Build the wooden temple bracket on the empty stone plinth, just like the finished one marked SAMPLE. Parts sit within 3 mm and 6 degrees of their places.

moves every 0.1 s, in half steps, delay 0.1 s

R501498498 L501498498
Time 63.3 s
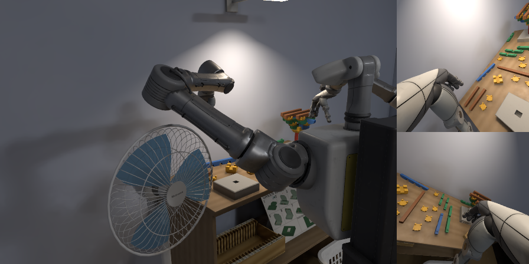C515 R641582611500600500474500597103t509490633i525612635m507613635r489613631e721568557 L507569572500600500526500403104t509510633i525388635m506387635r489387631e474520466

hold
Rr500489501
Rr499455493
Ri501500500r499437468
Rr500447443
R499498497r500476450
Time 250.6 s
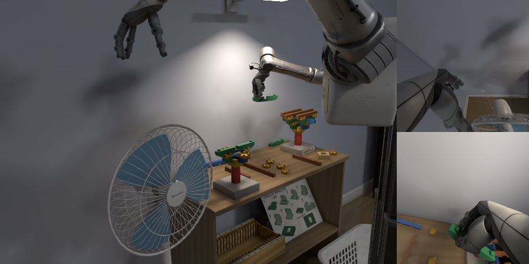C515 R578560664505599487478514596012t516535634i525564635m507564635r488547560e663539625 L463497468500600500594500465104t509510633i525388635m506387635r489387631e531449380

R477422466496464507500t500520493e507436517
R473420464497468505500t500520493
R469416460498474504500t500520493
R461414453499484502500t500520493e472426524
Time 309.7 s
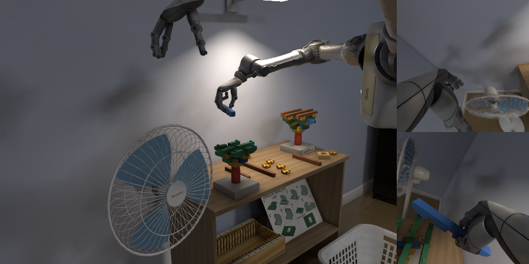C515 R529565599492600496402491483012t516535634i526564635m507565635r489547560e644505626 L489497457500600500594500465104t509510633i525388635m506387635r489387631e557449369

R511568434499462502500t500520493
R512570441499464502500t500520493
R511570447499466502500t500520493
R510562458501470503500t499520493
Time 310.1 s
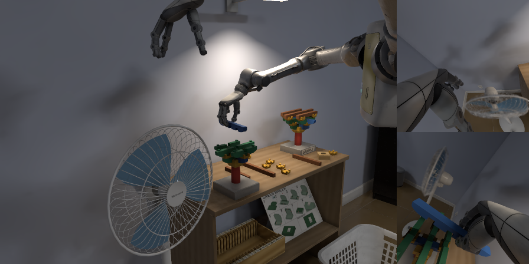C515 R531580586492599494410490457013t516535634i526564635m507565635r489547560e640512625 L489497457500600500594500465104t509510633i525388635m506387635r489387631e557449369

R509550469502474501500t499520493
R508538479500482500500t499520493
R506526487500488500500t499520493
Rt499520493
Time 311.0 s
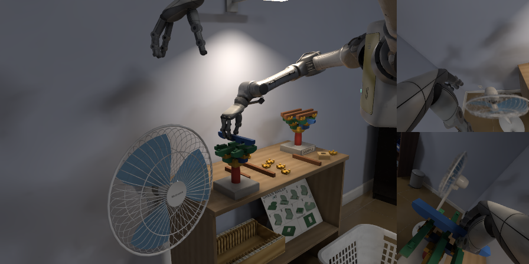C515 R532591580493599493420490441013t516535634i526564635m507565635r489547560e636519624 L489497457500600500594500465104t509510633i525388635m506387635r489387631e557449369

Rt499520492
R503498499t499520492
Rt499520493
Rt499520493i499489496
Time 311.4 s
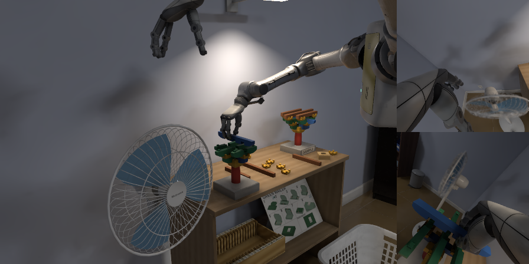C515 R532591580493599493420490441013t516536634i525565635m507565635r489547560e636519624 L489497457500600500594500465104t509510633i525388635m506387635r489387631e557449369

R503498499t499520493
Rt499520493
R503498499t499520493
Rt499520493
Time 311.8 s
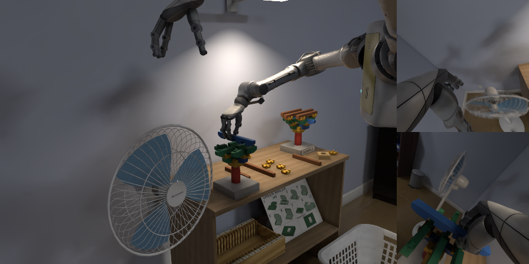C515 R532591580493599493420490441012t516535634i526564635m507565635r489547560e636519624 L489497457500600500594500465104t509510633i525388635m506387635r489387631e557449369

Rt499520493
Rt499520493
R503502499500502500500t499520493
R503510499499504502500t499520493
R503514499499504502500t499520493
R501512498t499520493
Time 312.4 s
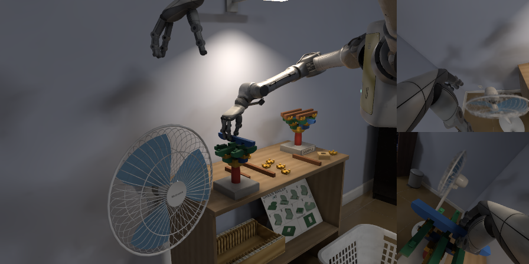C515 R532593581492599492419489443012t516535634i526564635m507565635r489547560e637520624 L489497457500600500594500465104t509510633i525388635m506387635r489387631e557449369

R501512498t499520493
R503512499t499520493
R503510499t499520493
R502508496t499520493
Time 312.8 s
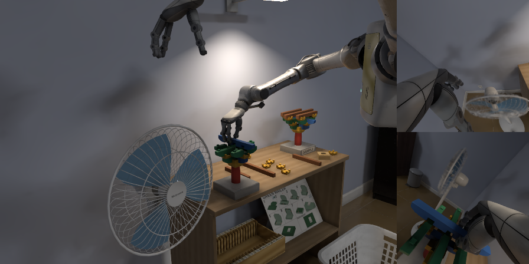C515 R532596581492599493418489443012t516535634i526564635m507565635r489547560e636521624 L489497457500600500594500465104t509510633i525388635m506387635r489387631e557449369

R502508496t499520493
R503508499t499520493
R503508499t499520493
R501506498t499520493
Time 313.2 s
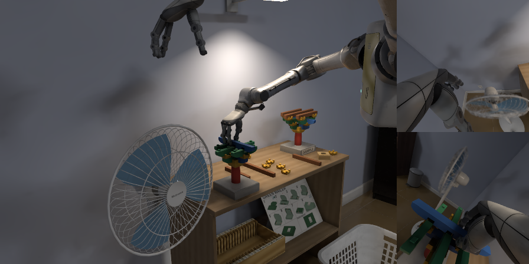C515 R532598581492599492418489443012t516535634i526564635m507565635r489547560e636523623 L489497457500600500594500465104t509510633i525388635m506387635r489387631e557449369

R501506498t499520493
R503508499t499520493i497489496
R503508499t499520493
R503506499t499520493
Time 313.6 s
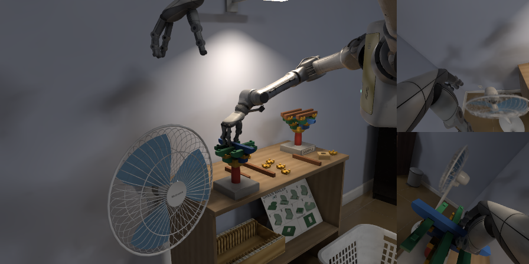C515 R532600581492599493418489443013t516535634i526564635m507565635r489547560e636524623 L489497457500600500594500465104t509510633i525388635m506387635r489387631e557449369

Rt499520493
Rt499520493
Rt499520493
Rt498520493
Rt498520493
Rt498520493m500491496
Rt498520493
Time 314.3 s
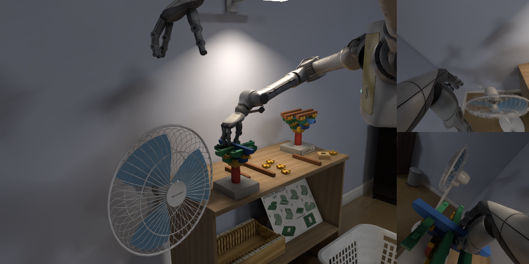C515 R532601581492599493418489443013t516535634i525564635m507565635r489547560e636525623 L489497457500600500594500465104t509510633i525388635m506387635r489387631e557449369

R501500498t498520493
R501504498t498520493
R502506496t498520493
R504506497t498520493
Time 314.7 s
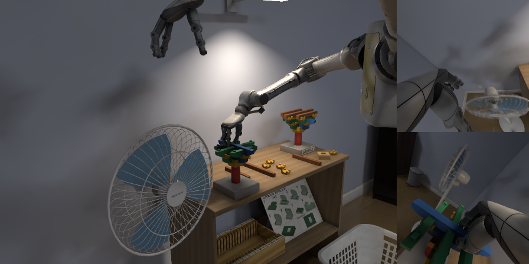C515 R532601581492599493418489443012t516535634i525564635m508564635r489547560e636525623 L489497457500600500594500465104t509510633i525388635m506387635r489387631e557449369

R504510497t498520493
R503510499t498520493
R503510499500500500500t498520493
Rt498520493
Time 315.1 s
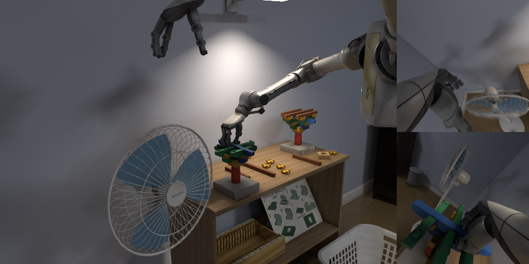C515 R532602581491599493418489443012t516536634i525564635m508564635r489547560e636526622 L489497457500600500594500465104t509510633i525388635m506387635r489387631e557449369

Rt498520493
Rt498520493
Rt498520493
R503506499498500499500t498520493
R503504499496500500500t498520493
R503502499494500499500t498520493
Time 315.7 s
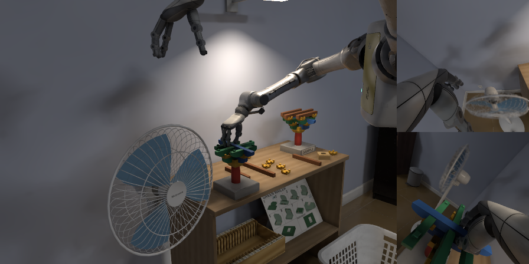C515 R532602581491599492418489443012t516536634i525564635m508564635r489547560e636526622 L489497457500600500594500465104t509510633i525388635m506387635r489387631e557449369

R502498501494500499500t498520493
R502490501496500500500t498520493e495490502
R503480499t498520493i499489496e496484503
R502472496t498520493
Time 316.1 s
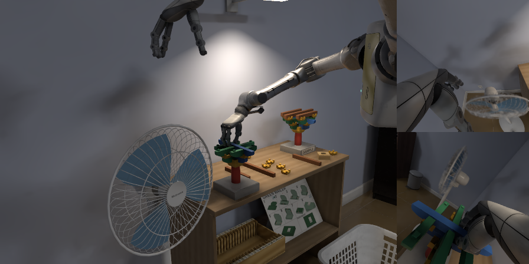C515 R532601581492599489418487444012t516535634i525564635m508564635r489547560e635524623 L489497457500600500594500465104t509510633i525388635m506387635r489387631e557449369

R504470497t498520493
R503472499t498520493
R501472498t498520493
R501480498t498520493
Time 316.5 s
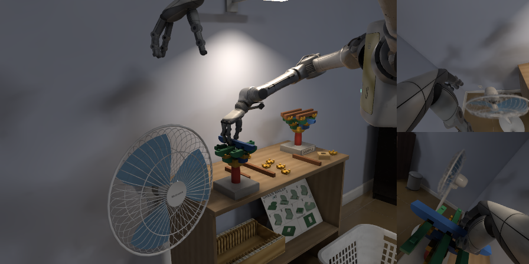C515 R532596581492599488418487444012t516535634i526564635m508564635r489547560e636521624 L489497457500600500594500465104t509510633i525388635m506387635r489387631e557449369

R501490498t498520493
Rt498520493
Rt498520493
Rt498520493
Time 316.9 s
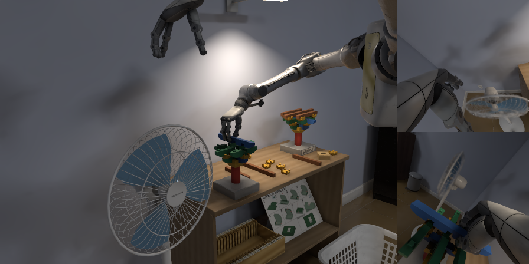C515 R532594581492599488418487444012t516535634i526564635m508564635r489547560e636520624 L489497457500600500594500465104t509510633i525388635m506387635r489387631e557449369

Rt498520493
Rt498520493
Rt498520493
Rt498520493
R505488503t498520493
R508474511t498520493
R518466531t498520493
R532468552t498520493
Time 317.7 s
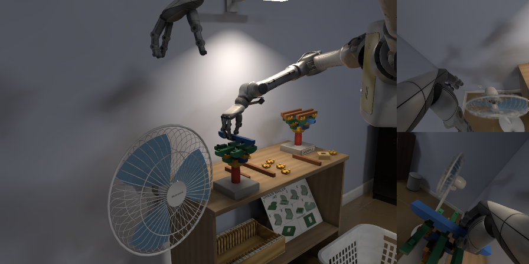C515 R533591583492599488418487444012t516535634i526564635m508564635r489547560e637518624 L489497457500600500594500465104t509510633i525388635m506387635r489387631e557449369

R550476570t498520493
R563486579t498520493
R570500582t498520493
R569512582t498520493
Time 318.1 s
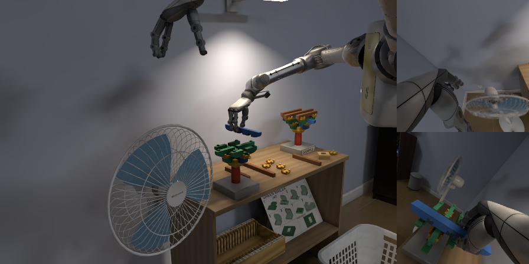C515 R543587598491599488418486444012t516535634i526564635m508564635r489547560e648511626 L489497457500600500594500465104t509510633i525388635m506387635r489387631e557449369

R562538574501500498500t498520493e531500500
R552562562t499520493e519520498
R539582547502500496500t499520493e502544496
R528596534t499520493e492560494
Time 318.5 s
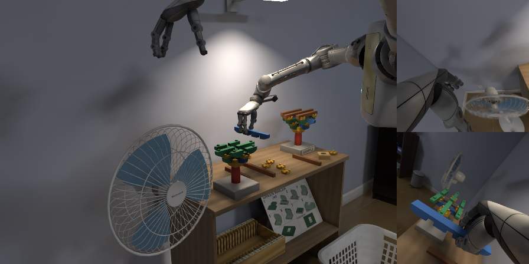C515 R556597613492599489418487444012t516535634i526564635m508564635r489547560e657511626 L489497457500600500594500465104t509510633i525388635m506387635r489387631e557449369

R520602523t499520493e482568491
R515606514t499520493e479572487
R510604507503500499500t499520493
R507604504504500497500t499520493
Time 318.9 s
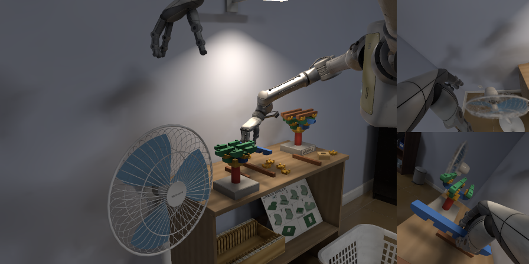C515 R559619618493599488418488444012t516535634i526564635m508564635r489547560e655524625 L489497457500600500594500465104t509510633i525388635m506387635r489387631e557449369

R505596503t499520493
R503582499t499520493
R501566498t499520493
R501550498t499520493e478534482
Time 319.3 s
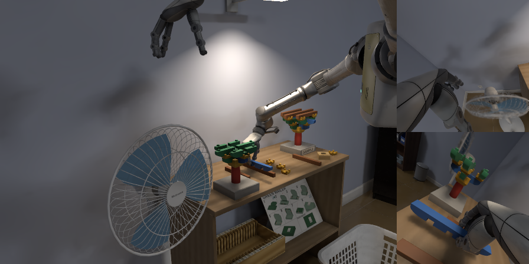C515 R560639619494599489418489444012t516535634i526564635m508564635r489547560e650540620 L489497457500600500594500465104t509510633i525388635m506387635r489387631e557449369

R503534499t499520493
R501520498t499520493
R502518496t499520493
R501518498t499520493
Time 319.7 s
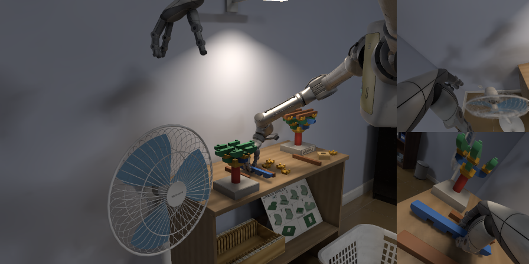C515 R560646619494599490418489444012t516535634i526564635m508564635r489547560e647546617 L489497457500600500594500465104t509510633i525388635m506387635r489387631e557449369

R501516498t499520493
R503508499t499520493
Rt499520493
R501498498t499520493
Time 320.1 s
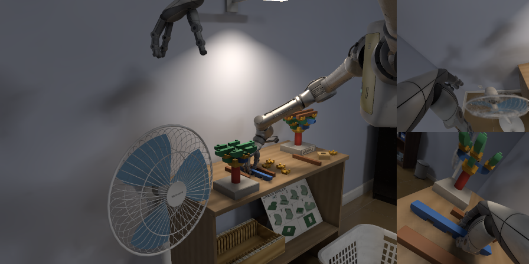C515 R560649619494599490418489444012t516535634i526564635m508564635r489547560e646549615 L489497457500600500594500465104t509510633i525388635m506387635r489387631e557449369

Rt499520493
Rt499520493
Rt499520493
Rt499520493
Rt499513496i498493498m499494498
Rt500503499i500498499m500499499
Rt500499500i500501500m500501500
hold
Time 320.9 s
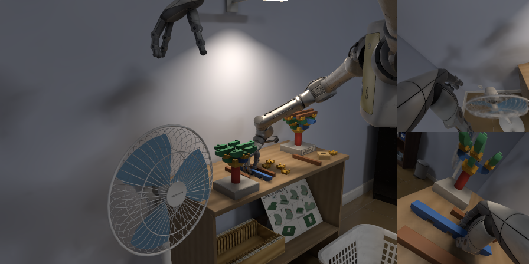C515 R560649619494599490418489444014t516534634i526565635m508565635r489547560e646549615 L489497457500600500594500465104t509510633i525388635m506387635r489387631e557449369

Ri500501500m500501500
Rt500499500i500501500m500501500
Rt499497500i500504500m500504500
Rt499495500i500504500m500504500
Rt500497500i500504500m500504500r500499502
Rt500499500r500499505
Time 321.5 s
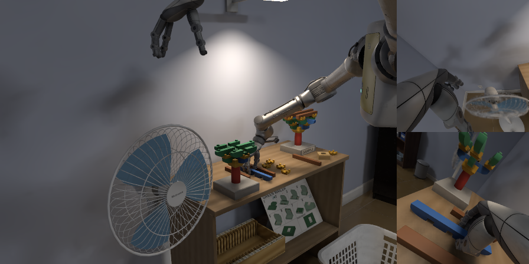C515 R560650619494599490418489444022t515531634i526569635m508569635r489547560e646549615 L489497457500600500594500465104t509510633i525388635m506387635r489387631e557449369

R501494498m499501500r500499506
R503486499r500499506
R503474499i499501500r500499505
R503464499503500499500r500498504
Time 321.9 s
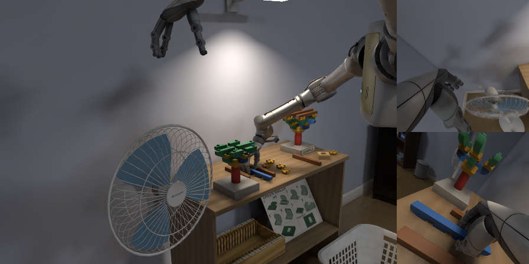C515 R560649619494599490418489444025t515529634i526571635m507571635r489545566e646548616 L489497457500600500594500465104t509510633i525388635m506387635r489387631e557449369

R501456498506500496500r500499503
R501452498510498494500
R500460496511498492500e493450519
R500486496510498494500
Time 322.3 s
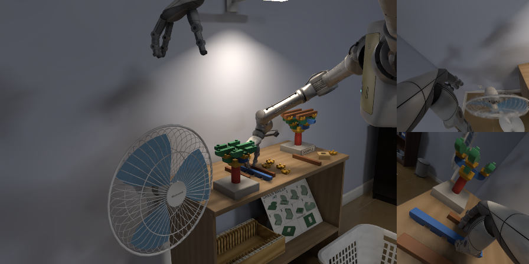C515 R560640619496600494418494443026t515529634i525572635m507571635r489544571e649540620 L489497457500600500594500465104t509510633i525388635m506387635r489387631e557449369

R499508497509498496500
R501510498
hold
hold
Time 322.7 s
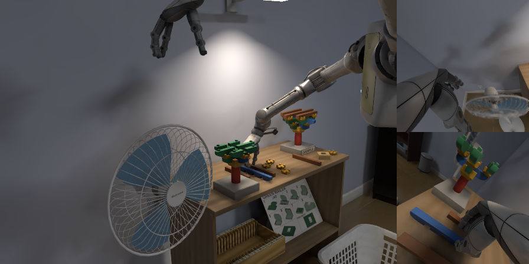C515 R560640619500600500419500442026t515530634i525572635m507571635r489544571e647536621 L489497457500600500594500465104t509510633i525388635m506387635r489387631e557449369

hold
hold
hold
hold
hold
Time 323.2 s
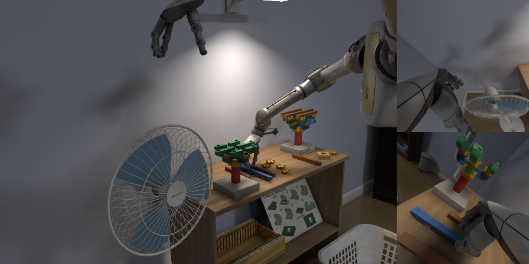C515 R560640619500600500419500442026t515530634i525572635m507571635r489544571e647536621 L489497457500600500594500465104t509510633i525388635m506387635r489387631e557449369

hold
R499498497
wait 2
R502506496t500499500i500501500m500502500
R502514496
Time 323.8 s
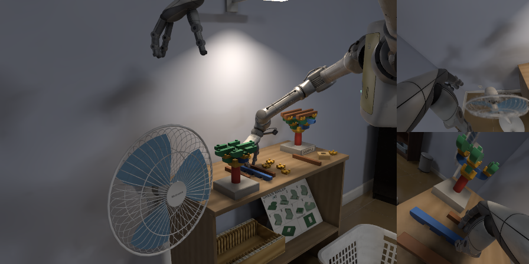C515 R560640619500600500419500442026t515530634i525572635m507571635r489544571e646537621 L489497457500600500594500465104t509510633i525388635m506387635r489387631e557449369

R502520496
R503520499t500499500
R503520499
R501520498
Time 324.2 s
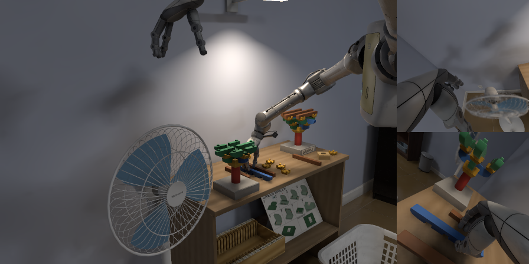C515 R560644619500600500419500442028t515529634i525573635m507573635r489544571e646540619 L489497457500600500594500465104t509510633i525388635m506387635r489387631e557449369

R501516498
R501510498
R501504498
hold
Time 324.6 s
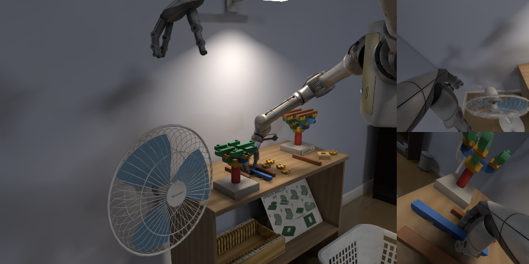C515 R560648619500600500419500442028t515528634i525573635m507573635r489544571e644543618 L489497457500600500594500465104t509510633i525388635m506387635r489387631e557449369

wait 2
Rt500503500i500497500m500497500
Rt501504500i500495500m500496500
Rm500496500
Rt501503500i500495500m500495500
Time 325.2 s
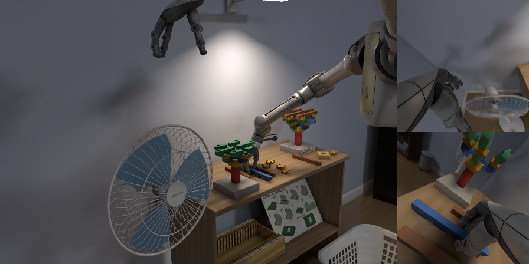C515 R560648619500600500419500442024t515530634i525570635m507571635r489544571e644543618 L489497457500600500594500465104t509510633i525388635m506387635r489387631e557449369

Rt500503500i500495500m500496500
Rt500503500i500495500m500495500
Rt500503500m500495500
Rt500499500i500500499m500495500
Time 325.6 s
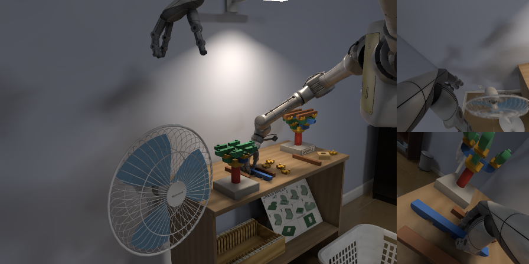C515 R560648619500600500419500442016t516533634i526565636m507566635r489544571e644543618 L489497457500600500594500465104t509510633i525388635m506387635r489387631e557449369

Rt500505499i500497499m500499499
Rt501514496i499493498m500496497r500500498
Rt502522493i498490497m499493496r500500497
Rt502522493i498489496m499491496r500500497
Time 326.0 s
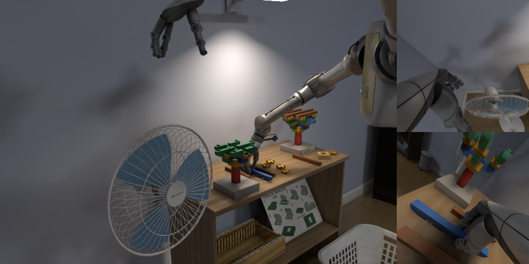C515 R560648619500600500419500442014t516533634i526564635m507564635r489544571e644543618 L489497457500600500594500465104t509510633i525388635m506387635r489387631e557449369

R502490496t502521493r500500497
R502474496t502521493i498488496r500500497
R501464498t502521493r500500497
R502466501t502521493r500501497
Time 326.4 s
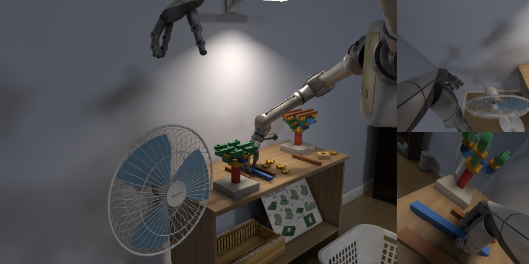C515 R560646619500600500419500442012t516535634i526563635m506564635r489544566e645542619 L489497457500600500594500465104t509510633i525388635m506387635r489387631e557449369

R503476499t502521493r500501497e496484507
Rt502521493r500501497
Rt502521493r500501497
Rt502521493
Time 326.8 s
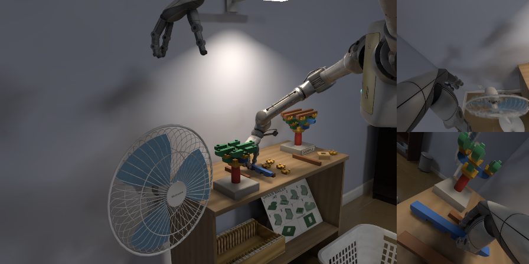C515 R560641619500600500419500442012t516535634i525563636m506564635r489545563e646538620 L489497457500600500594500465104t509510633i525388635m506387635r489387631e557449369

R501496498t502521493r500501499
Rt501521493r500501499
Rt501521493
Rt501521493
Rt501521493
R501488498t501521493
R501470498t501521493
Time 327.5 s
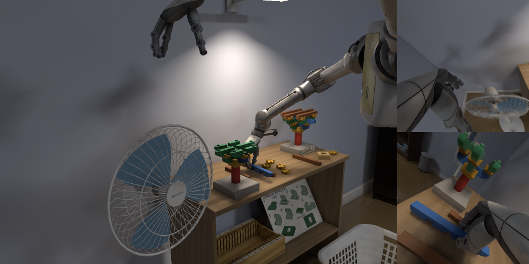C515 R560641619500600500419500442012t516535634i525563636m506564635r489546560e646538620 L489497457500600500594500465104t509510633i525388635m506387635r489387631e557449369

R500446496t501521493
R500424496t501521493
R499408493t501520493
R498398490497500501500t501520493e514434516
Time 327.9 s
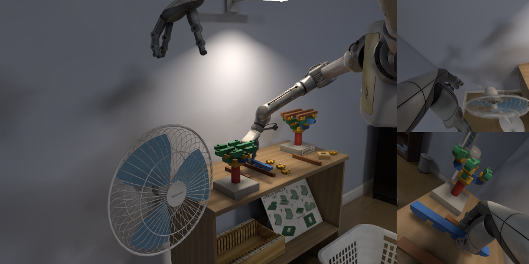C515 R560632619500600500419500442012t516535634i525563636m506564635r489546560e649530623 L489497457500600500594500465104t509510633i525388635m506387635r489387631e557449369

R497394483496500500500t501521493e513434513
R493392479t501521493e508436511
R489394472t501520493
R487398464496500498500t501520493
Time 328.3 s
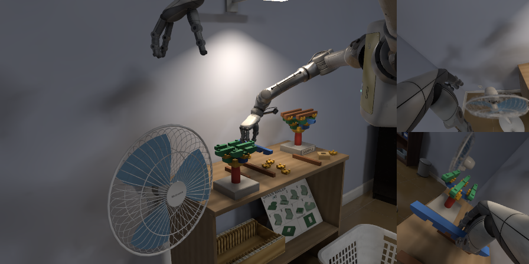C515 R559610616500600499419499442012t516535634i525563636m506564635r489546560e653516626 L489497457500600500594500465104t509510633i525388635m506387635r489387631e557449369

R479406453t501520493
R468416444t501520493m500492497
R456436431498500499500t501520493
R448460420t501520493
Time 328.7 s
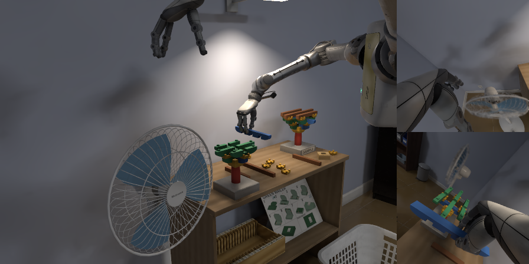C515 R554590607500600498419499442012t516535634i525563636m507564635r489546560e653506627 L489497457500600500594500465104t509510633i525388635m506387635r489387631e557449369

R442482415498500499500t501520493e439522496
R439498416498500499500t501520493e428526493
R441506426t501520493e431532490
R446510442497500501500t500520493
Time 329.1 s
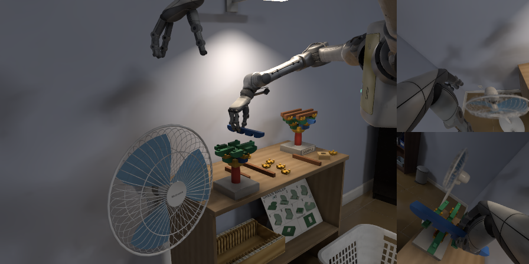C515 R542586590502600497419500442012t516535634i525563636m507564635r489546560e642509626 L489497457500600500594500465104t509510633i525388635m506387635r489387631e557449369

R459516461t500520493
R471518477t500520493
R486516488t500520493
Rt500520493
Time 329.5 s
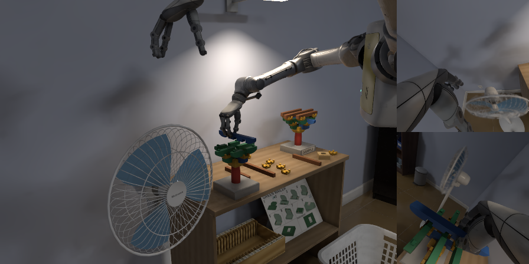C515 R532589581502600496419499442012t516535634i525563636m507564635r489546560e632515624 L489497457500600500594500465104t509510633i525388635m506387635r489387631e557449369

R501500498500502500500t500520493i498487495
Rt500520493
Rt500520493
Rt500520493
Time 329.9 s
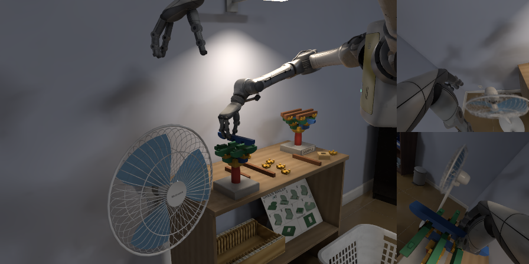C515 R531590581502600496418499443012t516535634i526563636m507564635r489546560e631516623 L489497457500600500594500465104t509510633i525388635m506387635r489387631e557449369

Rt500520493
Rt500520493
Rt500520493
R503500499501502503500t500520493
R503508499502504505500t500520493
